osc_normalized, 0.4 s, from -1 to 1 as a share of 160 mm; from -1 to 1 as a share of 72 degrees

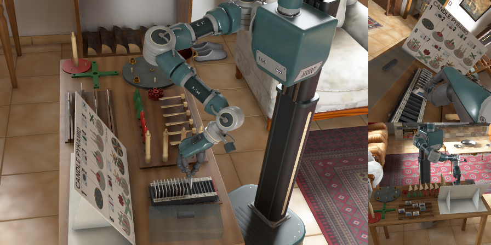R 456 70 105, 6 1 -100, 88 -48 5, 0, tips 16 37 125, 24 50 126, 7 51 125, -10 43 56, -22 41 51. Base. Camera 1134 878 1155, -48 -61 -63, -81 59 5

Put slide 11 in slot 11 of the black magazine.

[0.000, -0.002, -0.151, 0.005, 0.000, 0.000, 1.00, 0.000, 0.000, 0.000, 0.000, 0.000, 0.000, 0.000, 0.000, 0.000, 0.000, 0.000, 0.000, 0.000, 0.000, 0.000, 0.000, 0.000, 0.000]
